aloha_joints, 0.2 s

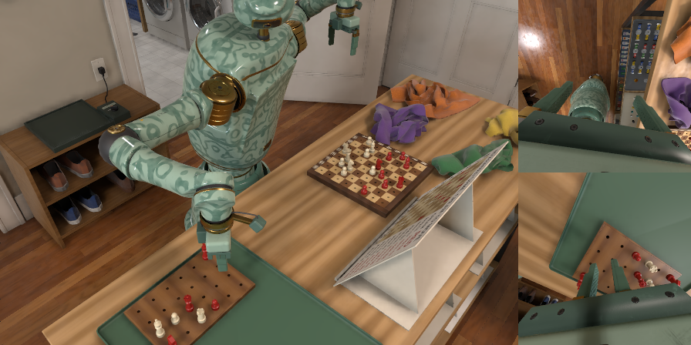R joints 87 107 -66 102 134 -113 3, 362 -593 869, -1 1 -100, 51 -86 -1, 24. L joints 126 113 -69 140 -137 162 -158, 263 428 947, 1 0 -100, 89 -46 1, 110. Torso joints 152. Base. Camera 742 -1084 1630, -38 67 -64, 88 47 -3
[2.195, 1.973, -1.211, 2.447, -2.391, 2.829, -2.756, 1.00, 1.521, 1.862, -1.149, 1.778, 2.344, -1.980, 0.051, 0.22, 0.152, 0.000, 0.000, 0.000]

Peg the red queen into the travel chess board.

[2.195, 1.973, -1.212, 2.448, -2.392, 2.828, -2.755, 1.00, 1.525, 1.871, -1.188, 1.611, 2.314, -1.953, -0.131, 0.22, 0.152, 0.000, 0.000, 0.000]
